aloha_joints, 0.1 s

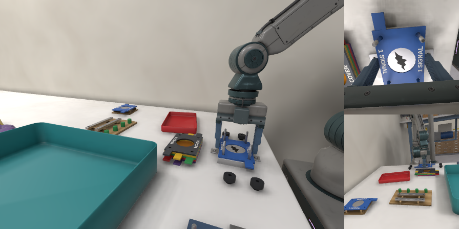R joints -7 -1 8 133 1 49 106, 365 81 29, -1 0 -100, -100 3 1, 83. Torso joints 374. Base. Camera 416 521 231, 28 -92 -28, -96 -29 2
[-0.114, -0.021, 0.141, 2.313, 0.009, 0.859, 1.846, 0.76, 0.374, 0.000, 0.000, 0.000]

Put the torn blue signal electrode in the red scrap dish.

[-0.114, -0.034, 0.141, 2.302, 0.011, 0.882, 1.845, 0.71, 0.374, 0.000, 0.000, 0.000]
